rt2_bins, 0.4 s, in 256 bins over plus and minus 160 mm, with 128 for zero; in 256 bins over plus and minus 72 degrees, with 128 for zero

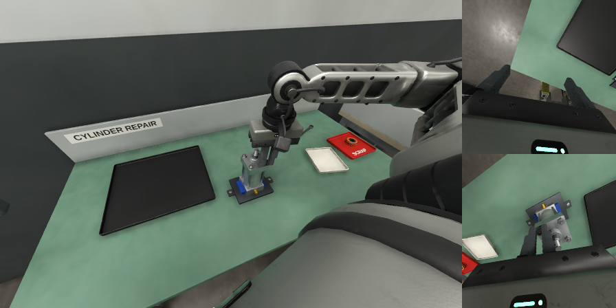R 298 -288 160, 0 0 -100, 44 90 0, 12. L 395 257 253, 0 0 -100, 0 -100 0, 110. Base. Head -33 45. Camera 108 -44 476, 59 -39 -71, -54 -84 0

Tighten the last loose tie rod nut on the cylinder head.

0 128 126 129 128 128 189 193 128 128 128 128 128 128 0 128 128 128 128 128
